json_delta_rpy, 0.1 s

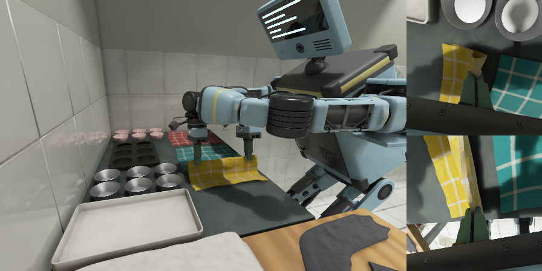R 396 45 61, -2 26 -97, 7 -96 -26, 2. L 594 58 62, -2 20 -98, 7 -98 -20, 2. Base. Camera 704 669 357, -19 -93 -30, -98 20 3

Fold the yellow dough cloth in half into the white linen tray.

{"right": {"position": {"x": 0.3, "y": -5.1, "z": -6.0}, "rotation": {"roll": 0.9, "pitch": 0.1, "yaw": 0.0}, "grip": 0.01}, "left": {"position": {"x": 0.3, "y": -5.0, "z": -6.0}, "rotation": {"roll": 0.8, "pitch": 0.1, "yaw": 0.0}, "grip": 0.00}}
